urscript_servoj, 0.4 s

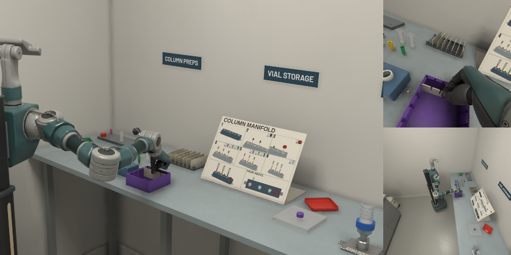R joints 109 121 -111 117 -98 50 -153, 357 -471 896, 14 33 -94, 91 -41 -1, 0, tips 15 43 125, 16 55 126, 6 44 67, -10 41 60, -21 40 54. Torso joints 636. Base. Camera -1467 -1203 1633, 92 29 -27, 30 -95 3
servoj([1.9076, 2.1200, -1.9369, 2.0406, -1.7046, 0.8646, -2.6643])
rq_move(255)
set_thumb([0.015, 0.043, 0.125])
set_index([0.016, 0.055, 0.126])
set_middle([0.006, 0.044, 0.067])
set_ring([-0.010, 0.041, 0.060])
set_little([-0.021, 0.040, 0.054])
set_torso([0.636])
set_base([0.000, 0.000, 0.0000])

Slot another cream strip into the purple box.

servoj([1.9066, 2.1211, -1.9593, 2.0360, -1.7145, 0.8424, -2.6671])
set_thumb([0.016, 0.048, 0.124])
set_index([0.017, 0.049, 0.124])
set_middle([0.006, 0.044, 0.066])
set_ring([-0.010, 0.041, 0.059])
set_base([0.000, 0.000, -0.0004])
